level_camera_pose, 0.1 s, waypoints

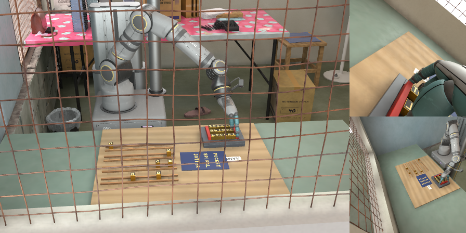R 201 695 1269, 19 98 -6, 8 -8 -99, 52, tips 13 -4 104, 13 82 105, 6 38 53. Base. Camera 743, 0 45 89, 100 1 0
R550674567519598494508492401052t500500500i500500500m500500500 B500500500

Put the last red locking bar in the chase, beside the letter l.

R550675567522597499508497400037t500513502i500486502
